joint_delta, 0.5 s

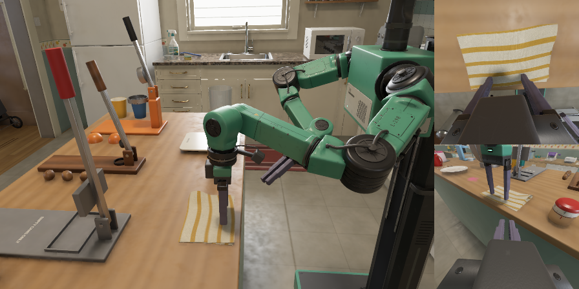R joints 76 12 -125 116 -15 -67 115, 391 168 40, 70 58 -41, 60 -79 -8, 9. L joints 51 50 -46 94 66 -103 34, 503 300 25, 0 0 -100, 4 -100 0, 64. Torso joints 778. Camera 445 932 485, 10 -91 -41, -99 -10 -2

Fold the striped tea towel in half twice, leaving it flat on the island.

R343372493178237592592491 L501500500500501499501500 T499
